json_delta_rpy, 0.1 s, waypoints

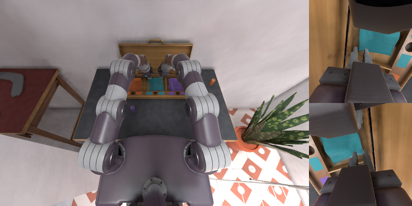R 667 -52 878, 31 21 -93, 95 -1 32, 20. L 663 37 873, 30 -21 -93, -95 0 -30, 19. Base. Head 0 60. Camera 12 0 1577, 50 0 -87, 0 -100 0

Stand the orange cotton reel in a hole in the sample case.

{"right": {"position": {"x": -78.8, "y": -62.2, "z": 41.3}, "rotation": {"roll": -5.0, "pitch": 4.7, "yaw": -18.8}}, "left": {"position": {"x": -83.2, "y": 55.8, "z": 46.0}, "rotation": {"roll": 4.7, "pitch": 4.6, "yaw": 16.0}}, "base": {"forward": 0.6, "left": 0.4, "turn_left": 0.0}, "head": {"pan": -0.1, "tilt": -0.1}}
